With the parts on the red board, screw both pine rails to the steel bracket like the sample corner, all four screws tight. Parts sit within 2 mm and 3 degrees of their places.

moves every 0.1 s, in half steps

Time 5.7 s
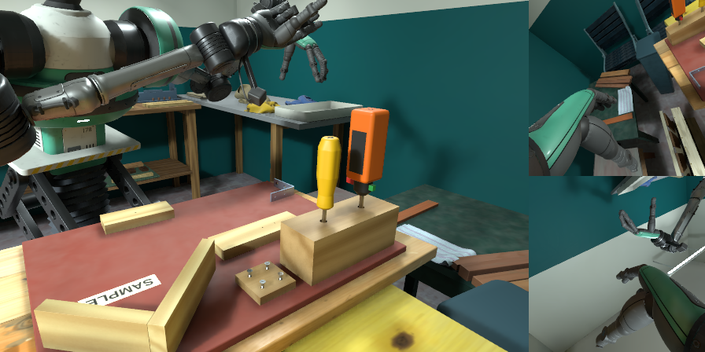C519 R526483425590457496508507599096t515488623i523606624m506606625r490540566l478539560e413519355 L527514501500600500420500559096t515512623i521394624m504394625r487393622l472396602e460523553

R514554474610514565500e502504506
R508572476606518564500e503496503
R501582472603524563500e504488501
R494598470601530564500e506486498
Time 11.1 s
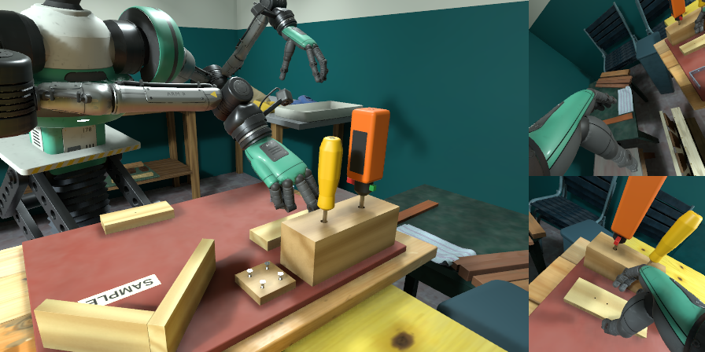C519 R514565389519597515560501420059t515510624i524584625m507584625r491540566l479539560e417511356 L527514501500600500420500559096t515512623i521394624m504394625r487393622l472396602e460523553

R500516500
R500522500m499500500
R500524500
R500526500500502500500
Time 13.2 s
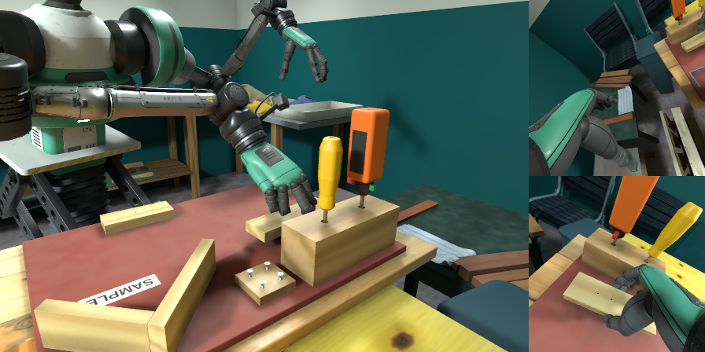C519 R510567388519597514560500420044t515518624i524576625m507576625r490540561l479539555e415511353 L527514501500600500420500559096t515512623i521394624m504394625r487393622l472396602e460523553

R409486477500502500500
R404492475t506546482r500501497l500500498e429494445
R402496476500502500500e427492450
R402496476e424492455
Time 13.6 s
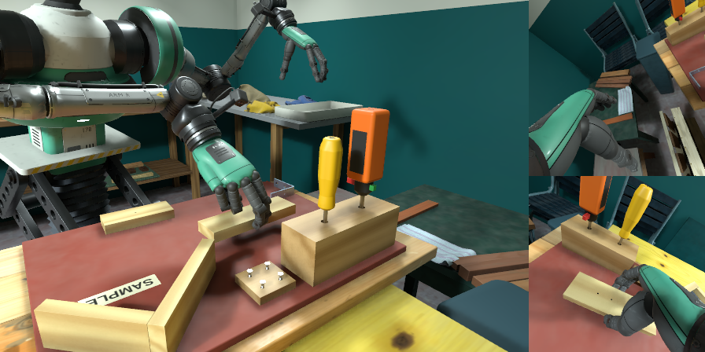C519 R490565383520597514559499419044t515518624i523576625m507576625r491541558l479539553e400510342 L527514501500600499420500559096t515512623i521394624m504394625r487393622l472396602e460523553

R405498477500502500500r499501499l500501499e422496460
R411500477e427496469
R434508483
R458514490r500501499l500501499
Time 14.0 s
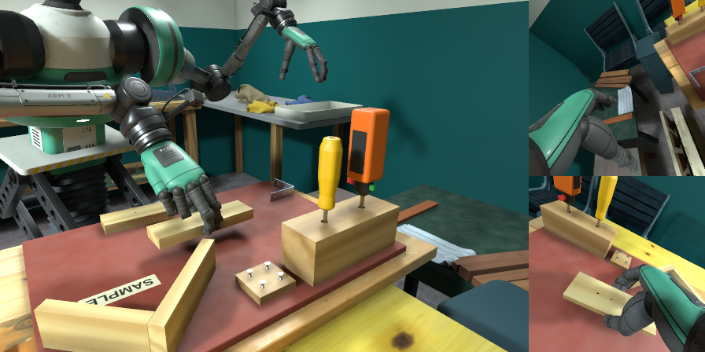C519 R473565379521597514558499418044t515518624i523576625m507576625r490541557l479540552e385510335 L527514501500600500420500560096t515512623i521394624m504394625r487393622l472396602e460523553

R480510497
hold
R500500500
hold
R500502500
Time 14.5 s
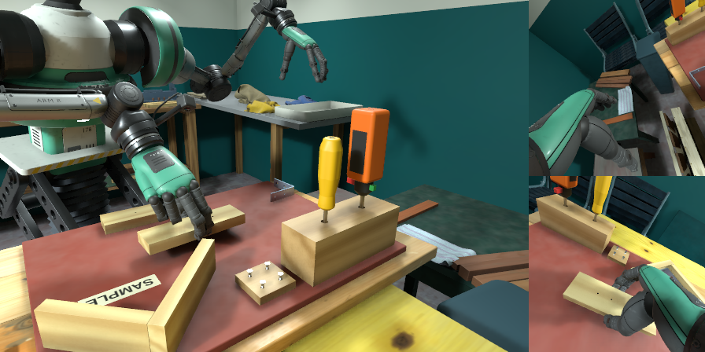C519 R470566378520597514558499419044t515518624i523576625m507576625r490542556l478541551e383510334 L527514501500600500420500559096t515512623i521394624m504394625r487393622l472396602e460523553

R498510501500502500500
R498520501501504502500
R498526501
R498524501500502500500
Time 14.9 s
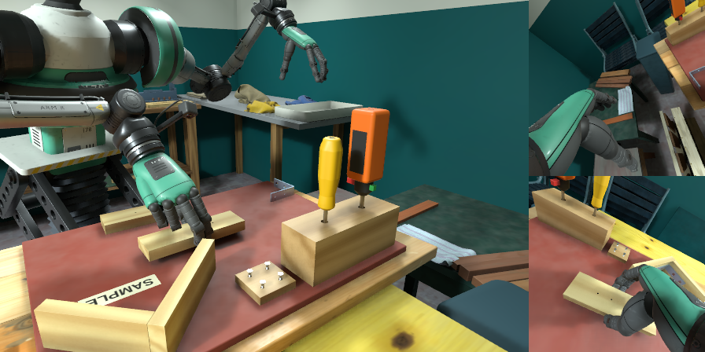C519 R470570378520597514557500418044t515518624i523576625m507576625r490542556l478541551e384512335 L527514501500600500420500559096t515512623i521394624m504394625r487393622l472396602e460523553

R498514501500502500500
hold
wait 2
Rt502525494i499487497m499489497
Rt499500500i500499500m500499500
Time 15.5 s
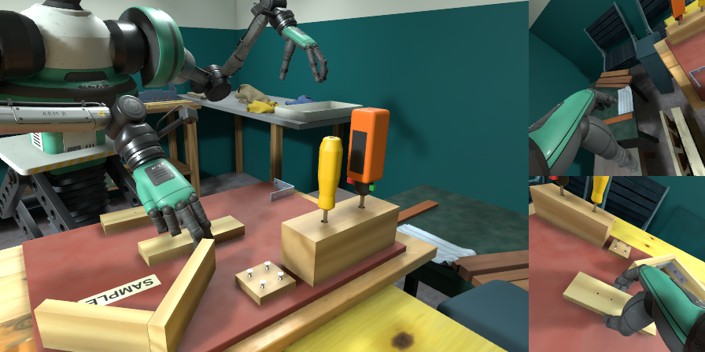C519 R470572378520597513556500417044t515517624i524576625m507576625r490542556l478541551e384513335 L527514501500600500420500559096t515512623i521394624m504394625r487393622l472396602e460523553

Rt500499500i500501500m500501500
Rt500499500i500502500m500502500
Rt501500500i500503500m500503500
Rt500499500i500503500m500503500
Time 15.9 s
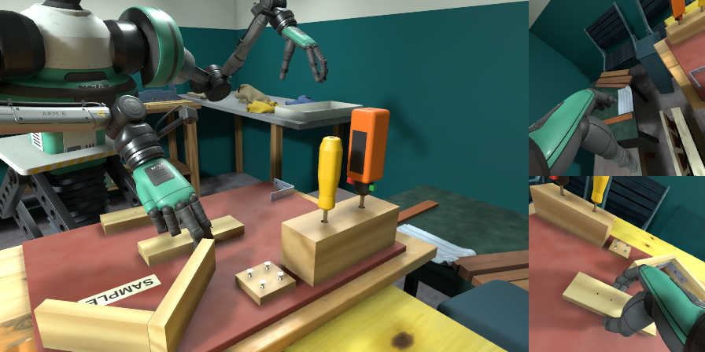C519 R470572379520597513556500417050t515514625i524579625m507578625r490542556l478541551e384513335 L527514501500600500420500559096t515512623i521394624m504394625r487393622l472396602e460523553

Rt500492499i500507500m500510500r500500503l500500502
Rt500493500m499512501r500499504l500499503
Rt500497500i500503500m499511501r500497505l501498506
Rm499508501r500499505
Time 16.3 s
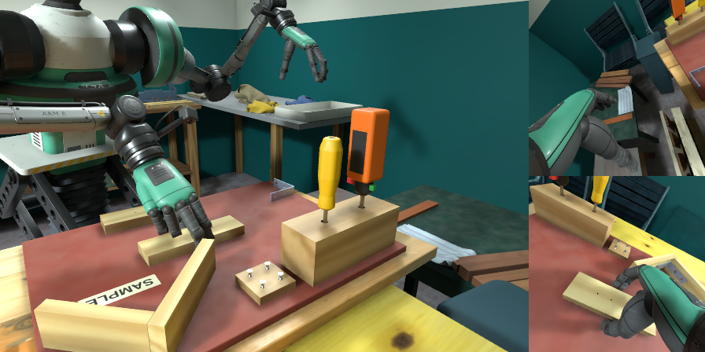C519 R470572379520597513556500417064t515508624i524584626m507588625r490540561l479539556e384513335 L527514501500600500420500559096t515512623i521394624m504394625r487393622l472396602e460523553

R502486499t500502500r500500504l500500503
R500460500500498500500m499503500r500501503l500500502
R499452503500488500500m500497500r500500502l500500502e490472491
R494466506500476500500m500493500r500500502e477472489
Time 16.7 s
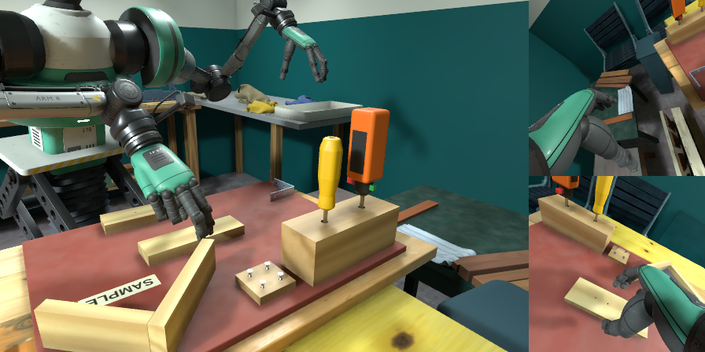C519 R470565379519597514561500420063t515509624i524584626m506590625r490540565l478539559e383510334 L527514501500600500420500560096t515512623i521394624m504394625r487393622l472396602e460523553

R493484509502466499500m500493500
R491492510502462499500m500495500
R491496510502462499500
R493496509502462499500
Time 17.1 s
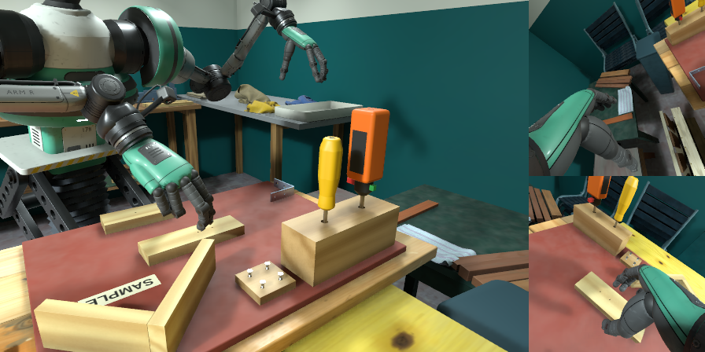C519 R468563381515597520580500440060t515510624i524584626m506584625r490540566l478539559e376507332 L527514501500600500420500559096t515512623i521394624m504394625r487393622l472396602e460523553

R493496509502462499500
R491496510501462497500
R491496510501462497500
R491498512502462499500e480484497
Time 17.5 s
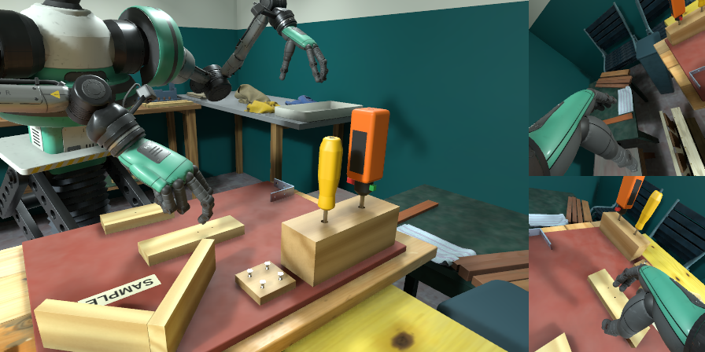C519 R466562384509596525593500464060t515510624i524584626m506584625r490540566l478539559e369505331 L527514501500600500420500559096t515512623i521394624m504394625r487393622l472396602e460523553

R493498511502462499500
R493496509502462499500
R493496509502462499500
R493496509503462501500
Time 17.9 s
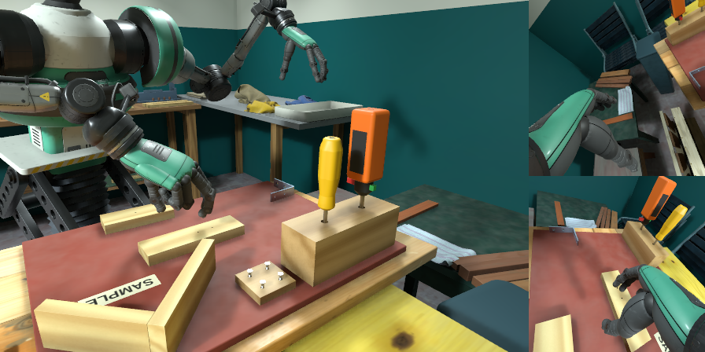C519 R464562386503596527599500488060t515510624i524584626m506584625r490540566l478539559e366502331 L527514501500600500420500559096t515512623i521394624m504394625r487393622l472396602e460523553

R493496509501462502500
R493496511500462500500
R491498512502462499500
R491498512502462499500
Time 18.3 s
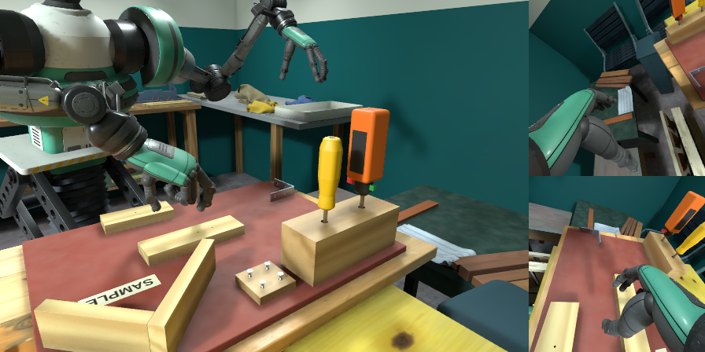C519 R462561388494596528598500520060t515510624i524584626m506584625r490540566l478539559e367501331 L527514501500600500420500559096t515512623i521394624m504394625r487393622l472396602e460523553

R493496511503462501500
R493496511501462502500
R491498512501462502500
R491498512503462501500
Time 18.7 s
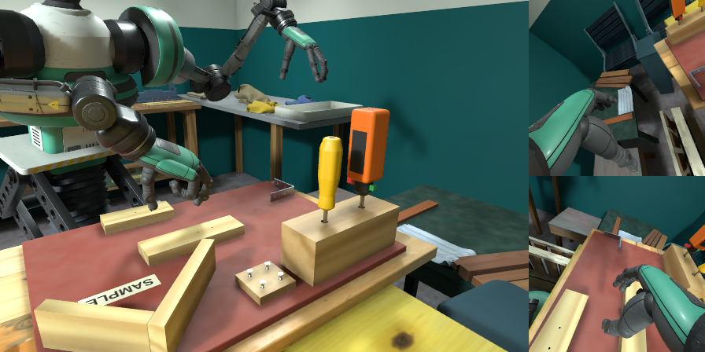C519 R460561391486595527589501546060t515510624i524584626m506584625r490540566l478539559e370502331 L527514501500600500420500559096t515512623i521394624m504394625r487393622l472396602e460523553

R494496513503462501500e527504503
R494498513500462500500
R492498513500462500500
R491498512501462502500
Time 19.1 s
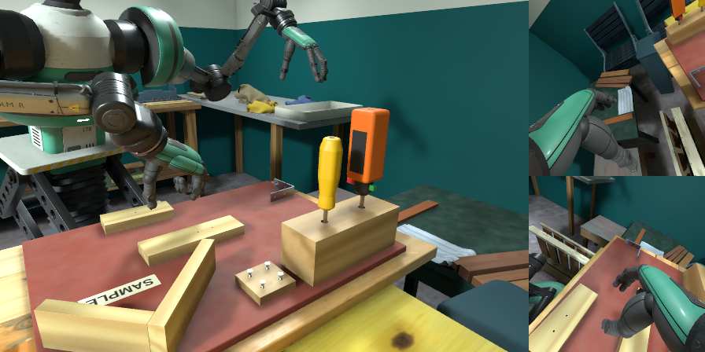C519 R458560393478595523573500569060t515510624i524584626m506584625r490540566l478539559e375504332 L527514501500600500420500559096t515512623i521394624m504394625r487393622l472396602e460523553

R491496512501462502500
R492496513501462502500
R492498513501462502500
R494496513501462502500
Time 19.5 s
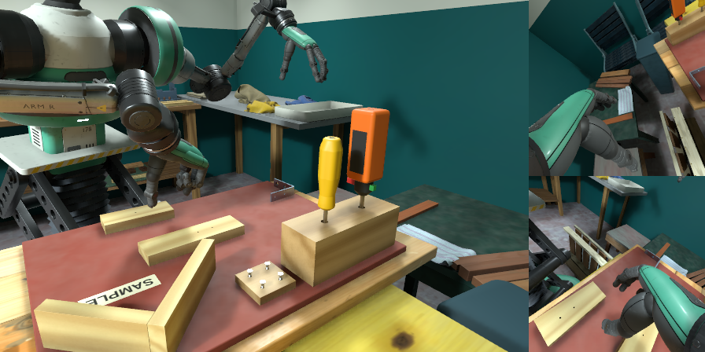C519 R457559395473595517553500585060t515510624i524584626m506584625r490540566l478539559e383506334 L527514501500600500420500559096t515512623i521394624m504394625r487393622l472396602e460523553

R492496513501462502500e540498511
R492496513501462502500
R491498512499462503500
R492496513499462503500
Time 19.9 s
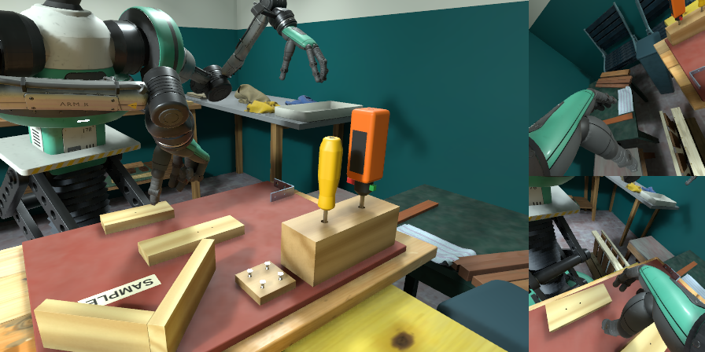C519 R455559398467594508524500597060t515510624i524584626m506584625r490540566l478539559e391506336 L527514501500600500420500559096t515512623i521394624m504394625r487393622l472396602e460523553

R492496513501462502500
R492496513501462502500
R490498514499462504500
R490498514499462503500e537494521
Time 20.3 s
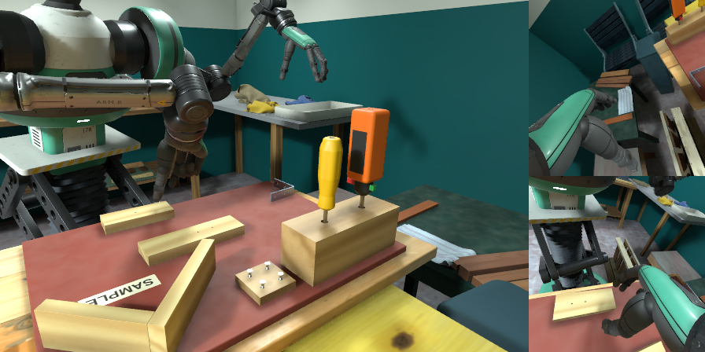C519 R453558400465593498496500600060t515510624i524584626m506584625r490540566l478539559e399507340 L527514501500600500420500559096t515512623i521394624m504394625r487393622l472396602e460523553

R490496514499462503500e535492521
R490496514499464503500e535494521
R490496514499462503500e533498522
R492496513501462502500e531498523
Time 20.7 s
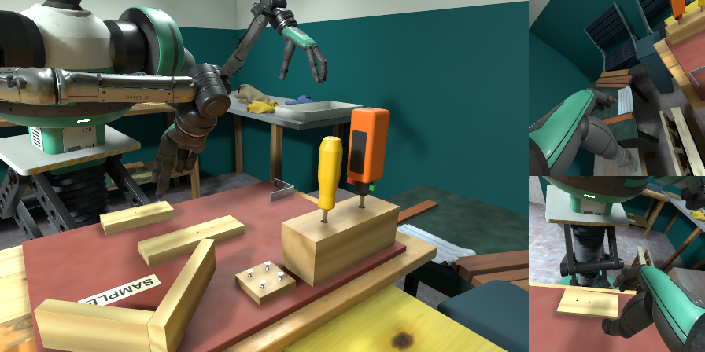C519 R451557403465593488468500595060t515510624i524584626m506584625r490540566l478539559e406506345 L527514501500600500420500559096t515512623i521394624m504394625r487393622l472396602e460524553

R492500513501462502500
R490508514499464503500
R491520512498472501500
R496538506500484500500
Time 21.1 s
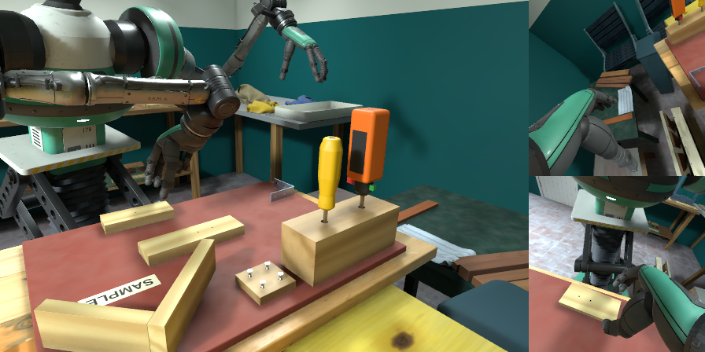C519 R449560405468593480447500585060t515510624i524584626m506584625r490540566l478539559e412507350 L527514501500600500420500559096t515512623i521394624m504394625r487393622l472396602e460523553

R498538501
hold
R500504500
hold
hold
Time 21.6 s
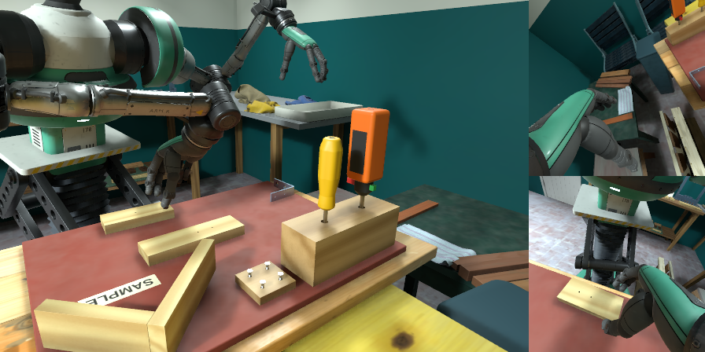C519 R449564405468593480446500584060t515510624i524584626m506584625r490540566l478539559e413509351 L527514501500600500420500559096t515512623i521394624m504394625r487393622l472396602e460523553

R498508501
R495516504
R495522504
R497522503501500502500e504504505
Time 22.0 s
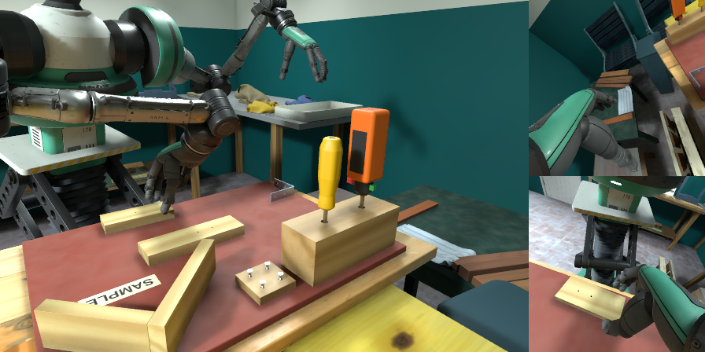C519 R448568406468593480446500584060t515510624i524584626m506584625r490540566l478539559e412511351 L527514501500600500420500559096t515512623i521394624m504394625r487393622l472396602e460523553

R501522502
R500518500
hold
R500502500
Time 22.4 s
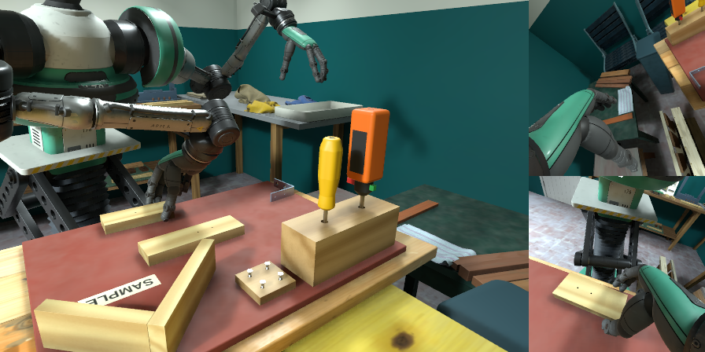C519 R448571406467593480447499584060t515510624i524584626m506584625r490540566l478539559e413512352 L527514501500600500420500559096t515512623i521394624m504394625r487393622l472396602e460523553

R500500500
hold
Rt500503500i500498500m500497500
Rt500508500i500492500m500492500
Rt500512500i500488500m500498500
Rt500511500i500488500m500500499
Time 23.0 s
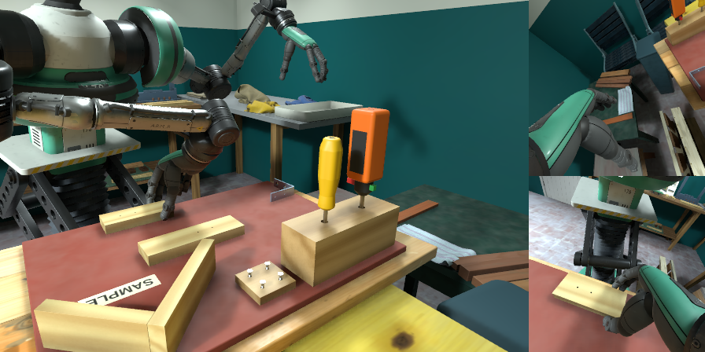C519 R448571406467593481447499584050t515516624i524578626m506583626r490540566l478539559e413512352 L527514501500600500420500559096t515512623i521394624m504394625r487393622l472396602e460523553

Rt500499500i500499500m500498499
Rt502515497i499491498m500489498r500500499l501500499
Rt503533491i498483496m500481496r500500497l501500497
Rt505544484i497476494m500475493
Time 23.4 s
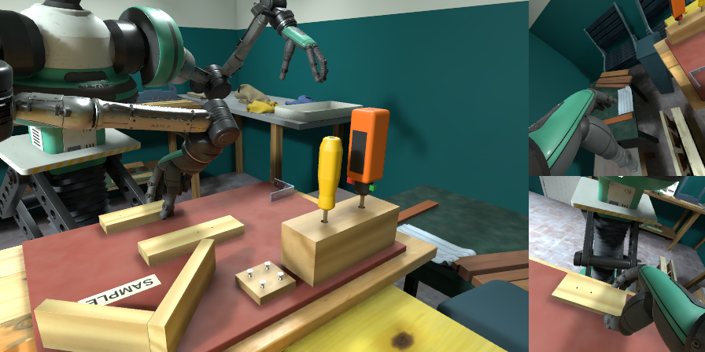C519 R448571406467593481446499584046t514520624i525579626m506582625r490540565l479539558e413512352 L527514501500600500420500559096t515512623i521394624m504394625r487393622l472396602e460523553

R501496496t506540485i497473493r500500497l501500497
R502474493497504499500t507541484i497470492m499474492r500500497
R501454491497508499500l500500498
R495462487500518500500t506542483m499477493r500500497l500500498
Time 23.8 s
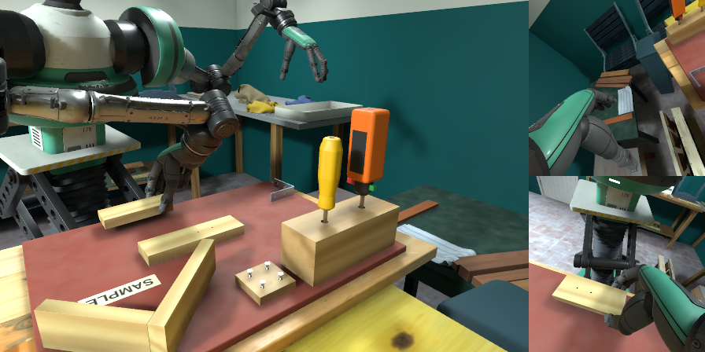C519 R448566405468593481449500586044t515519625i525577626m506578625r490540561l479539555e412510350 L527514501500600500420500560096t515512623i521394624m504394625r487393622l472396602e460523553

R493482481501530502500t506544482i496473492m499479493l500500498
R493494475501536502500r500501497l500501498
R492498473500538500500e454494466
R492498473500538500500e452492466
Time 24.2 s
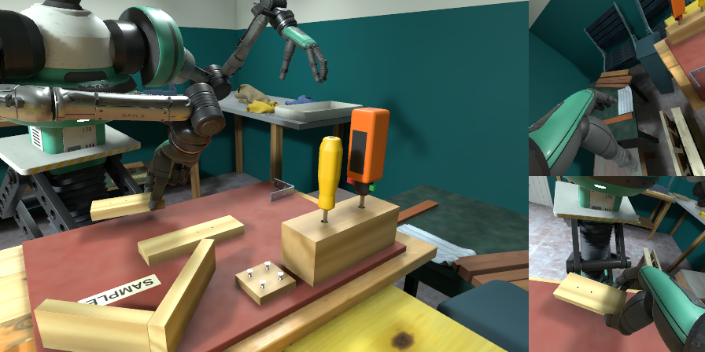C519 R447564401463592489471500596044t515519625i523577626m505578625r490541558l479540553e404509344 L527514501500600500420500560096t515512623i521394624m504394625r487393622l472396602e460523553

R492498473500538500500t505544482m500480494r499501498l500501499e451496469
R492498473500538500500e448498472
R492498473502538499500e446498475
R492498473502536499500r500502499l500501499
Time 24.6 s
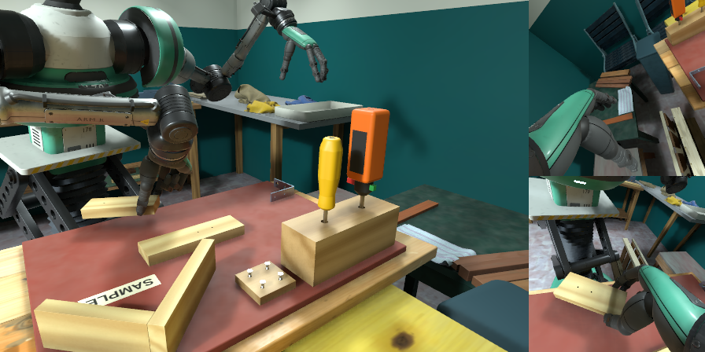C519 R445564395462592500499500600044t515519625i523577626m505578625r490542556l478541552e393508337 L527514501500600499420500559096t515512623i521394624m504394625r487393622l472396602e460523553

R492500473500536500500
R492500473500538500500
R491500474500538500500
R491498474500538500500
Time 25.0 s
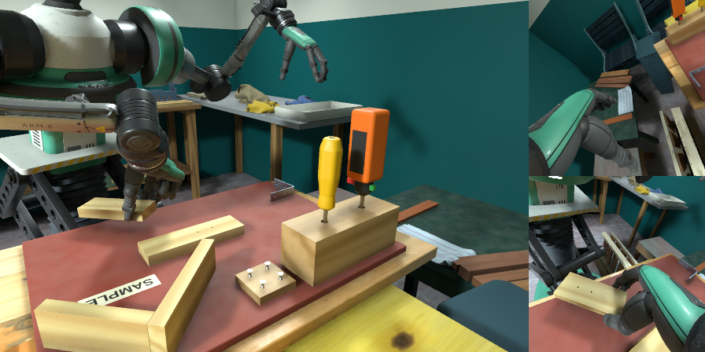C519 R444564390463592511526499596044t515519625i523577626m505578625r490543556l478542551e381508333 L527514501500600500420500559096t515512623i521394624m504394625r487393622l472396602e460523553

R491498474500536500500
R491498474500536500500e445488490
R491500474500538500500t504544482
R492498473500538500500
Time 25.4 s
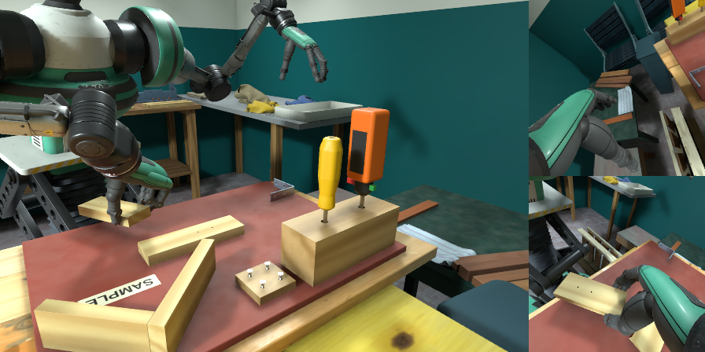C519 R442564386467592519549500587044t515519625i523577626m505578625r490543556l478542551e368506331 L527514501500600500420500559096t515512623i521394624m504394625r487393622l472396602e460523553

R491498474500538500500
R491498476500536500500
R491500476500536500500
R491500474500538500500
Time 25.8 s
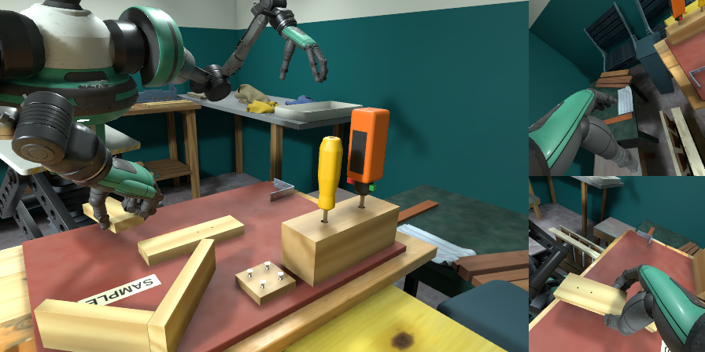C519 R441564380474592528573500568044t515519624i523577625m505578625r490543556l478542551e357505331 L527514501500600500420500559096t515512623i521394624m504394625r487393622l472396602e460523553

R491498474500538500500
R489498474500538500500
R489498474500536500500
R489498476500536500500
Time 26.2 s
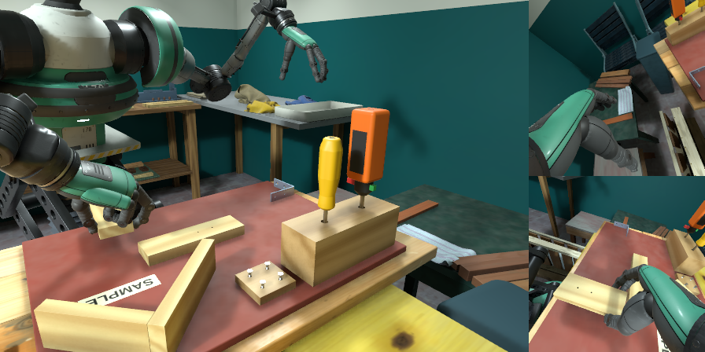C519 R439563375483592534589500545044t515519624i523577625m505578625r490543556l478542551e345503333 L527514501500600500420500559096t515512623i521394624m504394625r487393622l472396602e460523553

R491498476500538500500
R491498476500538500500
R489498476500536500500
R489500476500536500500
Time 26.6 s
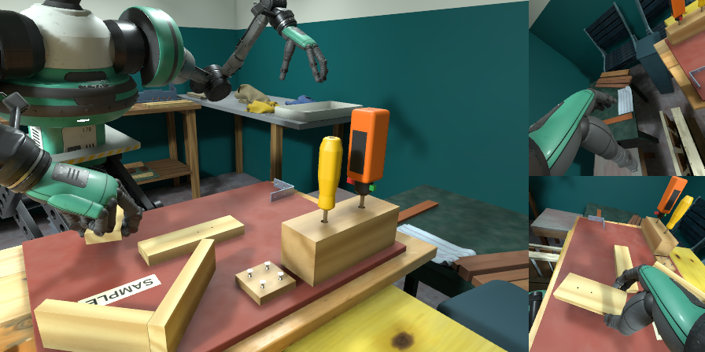C519 R437563370493593537598500519044t515519624i523577625m505578625r490543556l478542551e336501336 L527514501500600500420500559096t515512623i521394624m504394625r487393622l472396602e460523553

R489500476500538500500t504544482
R489498476502538499500
R490500478502534499500
R494508483500526500500
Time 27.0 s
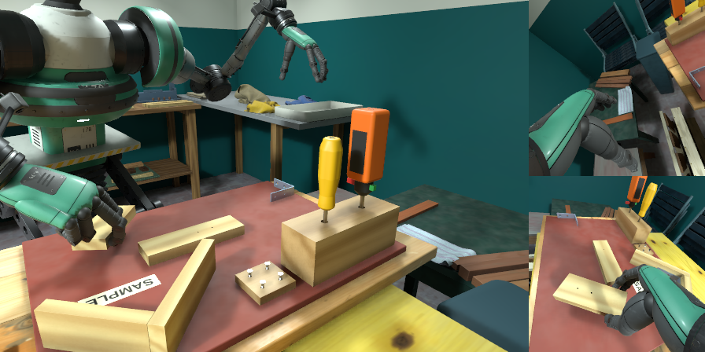C519 R436563365503592539600500492044t514519624i523577625m505578625r490543556l478542551e328500339 L527514501500600500420500559096t515512623i521394624m504394625r487393622l472396602e460523553

R496516489498518501500
R498512494
R499504498500502500500
hold
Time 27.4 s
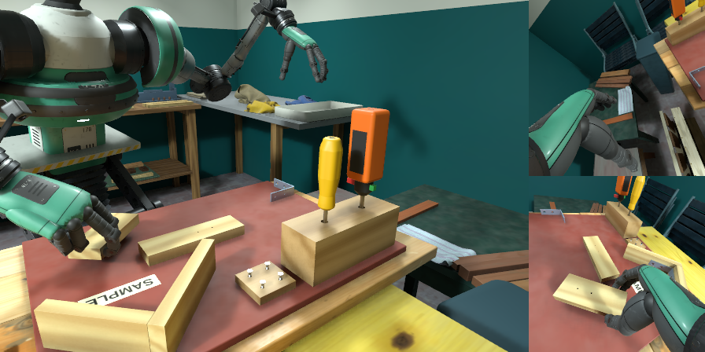C519 R435566363506592538599500484044t513519624i523577625m505578625r490543556l478542551e327500340 L527514501500600500420500559096t515512623i521394624m504394625r487393622l472396602e460523553

hold
R498512501502504499500
R498524501504508501500
R499528503505508502500
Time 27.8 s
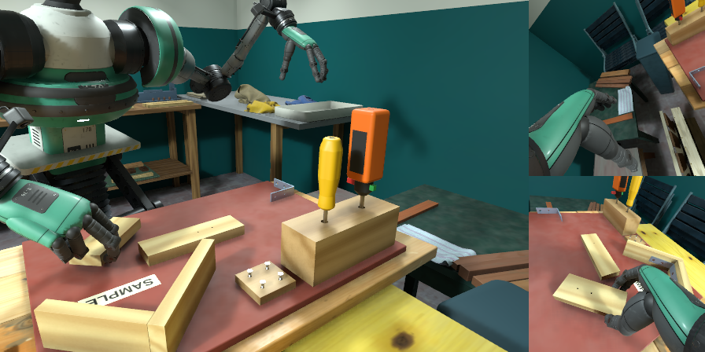C519 R435569363507592539598501480044t513519624i523577625m505578625r490543556l478542551e327500340 L527514501500600500420500559096t515512623i521394624m504394625r487393622l472396602e460523553

R499524503505508502500
R498512501
R498504501
hold
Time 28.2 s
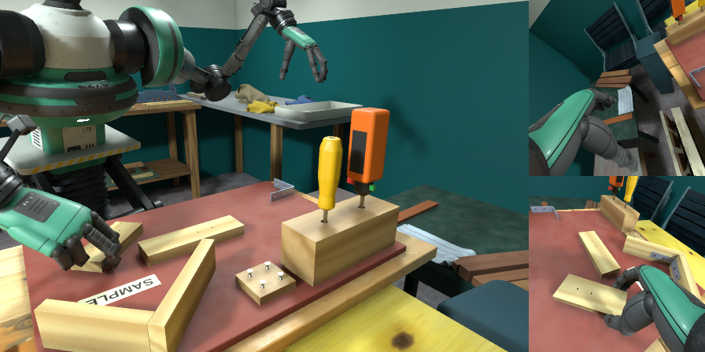C519 R435571363508591540597501477044t513519624i523576625m506578625r490543556l478542551e328501340 L527514501500600500420500559096t515512623i521394624m504394625r487393622l472396602e460523553

Ri498474493m500481496
hold
Lr500501500
Li501500500m501500500r500518501l500505503
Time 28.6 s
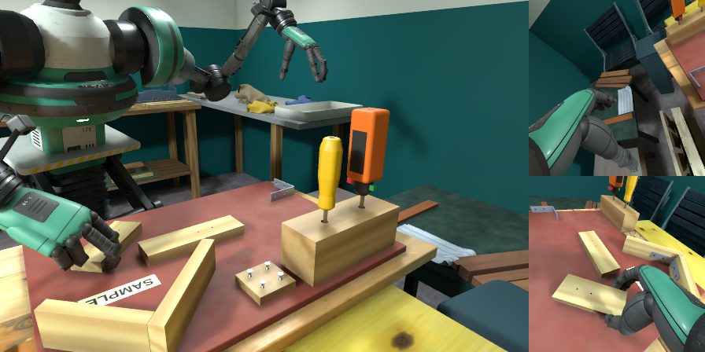C519 R435571363508591540597501477044t513519624i524576625m506578625r490543556l478542551e327500340 L527514501500600500420500559096t515512623i521394624m504394625r487395622l472396602e460523553

Li502500500r501548490l503533506
Li502500500m502500500r502562461l507560489
Lr502542450l507556460
Rt507545482m499480495 Lr501516459l502528455
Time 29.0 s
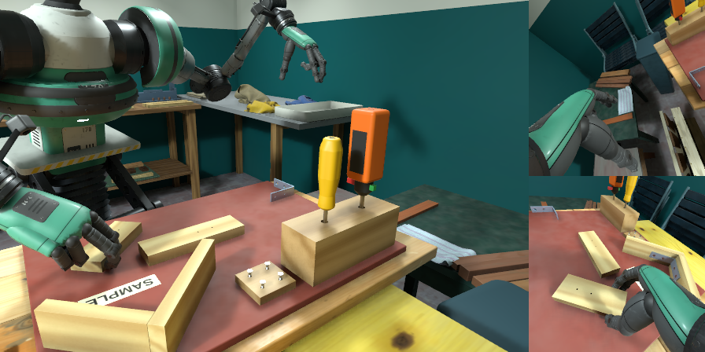C519 R435571363508591540597501477044t513519624i524576625m506578625r490543556l478542551e327500340 L527514501500600500420500559096t515512623i523394624m506394625r489459578l479462579e460523553

Ll501505473
hold
R500500500500500500500 Lr501500498l501500498
Ll501500498
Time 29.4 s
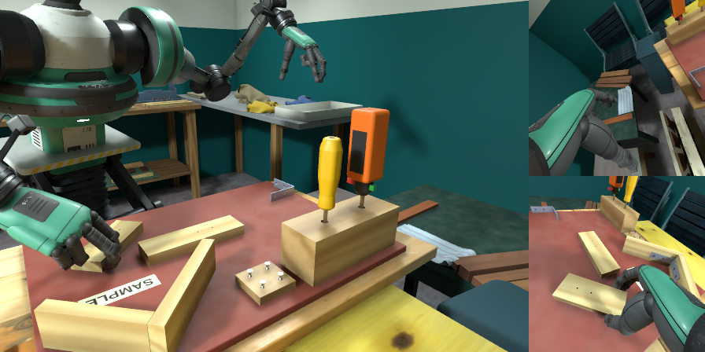C519 R435571363509591540597501477044t514519624i524576625m506578625r490543556l478542551e327500340 L527514501500600500420500559096t515512623i523394624m506394625r490460567l479462563e460523553

Lr500500499
R500500500 Ll500500498
R500500500500500500500
hold
Ll500499499
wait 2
Rt503524494i499486498m500490498 L497504492500510500500t500495501i500509501m500506500
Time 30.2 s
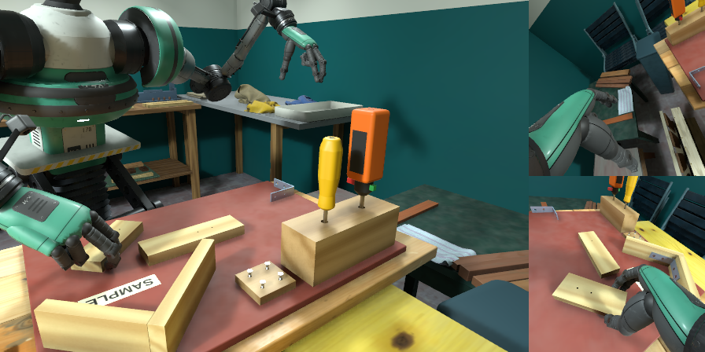C519 R435571363509591540597501477044t514519624i524576625m506578625r490543556l478542551e327500340 L527514501500600500420500559096t515512623i523394624m506394625r490460566l478461560e460523553

Rt500499500i500499500m500499500 L495510485499522498500t500489501i500514501m500511500
Ri500501500m500501500 L494514479499530496500t500489501i501513500m500512500
Rt500499500i500502500m500502500 L493518475501536496500t500487500i501511500m500512500
Ri500502500m500503500 L491520476501538497500t500488500i500512500m500512500
